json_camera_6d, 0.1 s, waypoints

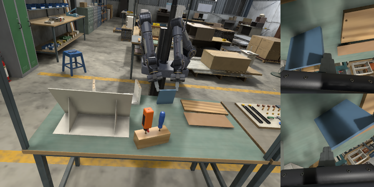R 131 -27 1200, 22 97 -11, 96 -23 -16, 0. L 285 -28 1250, -10 98 -19, 98 6 -20, 0. Base. Camera 682, 11 -86 -49
{"right": {"position": [0.131, -0.027, 1.200], "rotation": [0.185, 0.070, 0.980, 0.959, -0.232, -0.164], "gripper": 0.000}, "left": {"position": [0.285, -0.028, 1.250], "rotation": [0.186, 0.208, 0.960, 0.977, 0.063, -0.203], "gripper": 0.000}, "base": [0.000, 0.000, 0.000]}

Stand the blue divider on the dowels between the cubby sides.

{"right": {"position": [0.134, -0.028, 1.208], "rotation": [0.179, 0.058, 0.982, 0.958, -0.238, -0.160], "gripper": 0.000}, "left": {"position": [0.280, -0.029, 1.255], "rotation": [0.184, 0.195, 0.963, 0.976, 0.077, -0.202], "gripper": 0.000}, "base": [-0.001, 0.000, 0.000]}
